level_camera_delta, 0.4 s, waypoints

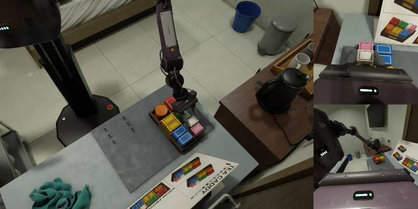R -507 538 394, 93 7 37, 36 11 -92, 110. L 184 897 424, 44 69 -58, -80 0 -60, 50. Base. Camera 1015, 2 87 49, 100 -2 0

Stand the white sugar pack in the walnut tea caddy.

R500500500500500500500 L500516501500500500496 B500500500
